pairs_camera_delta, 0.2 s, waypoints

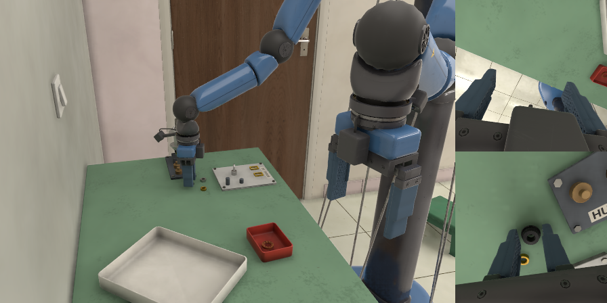R -114 84 1279, 0 91 42, 9 -42 90, 32. L 181 74 567, 0 91 42, -48 -36 80, 94. Base. Camera 631, 0 -91 -42

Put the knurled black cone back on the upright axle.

R: position x=-1 y=+0 z=+0 rotation rx=-0.2 ry=+0.5 rz=+0.3 grip=-32 | L: position x=+0 y=+1 z=+0 | base forward=-1 left=+0 turn_left=+0.0
